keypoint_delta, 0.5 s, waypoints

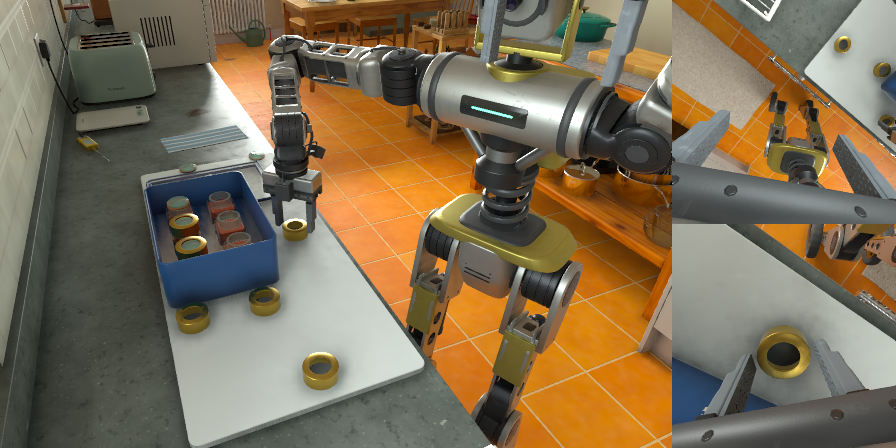R -91 574 889, 0 100 0, 92 0 -39, 63. L 205 135 499, 0 100 0, -74 0 67, 110. Base. Camera 615, 0 54 84, 100 1 0

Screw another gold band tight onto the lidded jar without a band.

R500512500499501500499501500 L500500500
